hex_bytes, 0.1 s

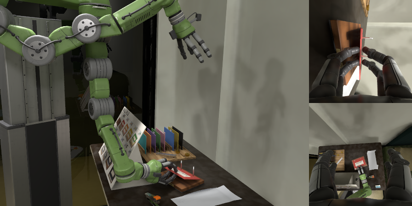R 165 15 1059, 51 83 21, 31 5 -95, 126, tips 18 -74 147, 18 74 147, -18 74 147, -18 -74 147. L 88 525 1080, 76 28 58, 22 -96 17, 5, tips 18 11 146, 18 -10 144, -18 -10 145, -18 11 145. Base. Camera 578, 0 20 98, 100 -2 0

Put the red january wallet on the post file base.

8008008008008008000008008008008008008008008008008008008007FF7EE8108FA8177E3EBC8008008008007F380B800800800800800800800800800
